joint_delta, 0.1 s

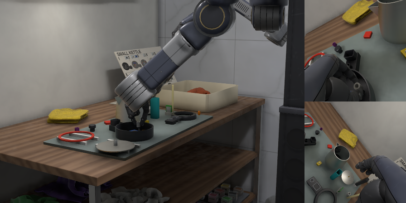R joints 76 78 -58 110 85 -87 6, 439 -300 331, 0 0 -100, 92 39 0, 96, tips 15 -12 123, 21 106 124, 4 106 125, -13 107 122, -28 104 102. L joints 18 47 -88 90 10 -79 89, 492 -12 53, 3 -15 -99, -98 -22 0, 2, tips 15 -35 123, 16 -60 124, 7 -45 62, -10 -43 56, -22 -42 51. Torso joints 673. Base. Camera -445 1311 456, 54 -82 -20, -83 -55 -1

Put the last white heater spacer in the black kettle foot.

Rt500500500 L497501499499496498502498t501492497i501508497m500500500r500501501l501501501 B500500500
